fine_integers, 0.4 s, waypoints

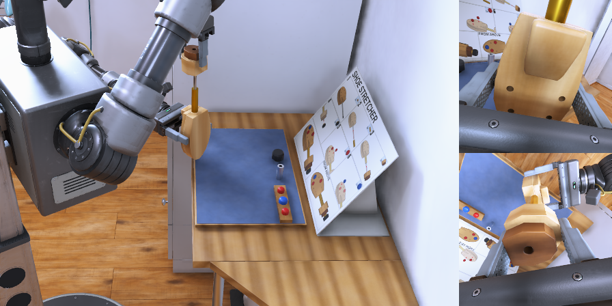R 448 13 349, 3 -5 -100, -26 96 -6, 58. L 453 -5 123, 26 -96 0, -96 -26 1, 87. Base. Camera -272 -1082 1057, 49 62 -61, 81 -58 6
44754,1270,34895,-4176,30847,-897,5763,45298,-522,12296,14077,-10629,13958,8749,0,0,0

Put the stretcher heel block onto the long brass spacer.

45086,872,31716,-4239,31235,-534,4761,45287,-538,12391,14074,-10588,13944,7755,-2,0,-1
